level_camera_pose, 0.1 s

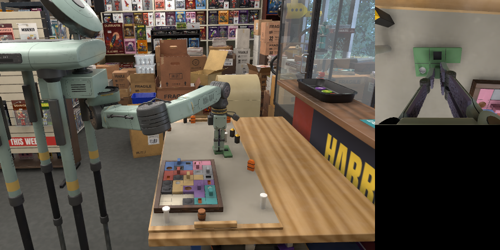R 124 506 1134, 0 100 0, 5 0 -100, 11. Base. Camera 550, -1 34 94, 100 2 0
R531626533500600500505500400011 B500500500

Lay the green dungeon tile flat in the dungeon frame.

R530621532500600500508500400000
